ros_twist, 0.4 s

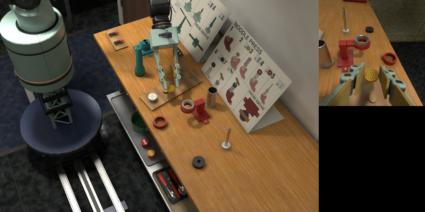R 456 -536 900, -20 -75 -63, -97 25 0, 39. Camera -123 -1591 2241, 28 56 -78, 90 -44 0

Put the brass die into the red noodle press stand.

twist: {linear: {x: 0.019, y: -0.196, z: 0.126}, angular: {x: -0.01, y: -0.01, z: 0.40}}
gripper: {position: 0.026}
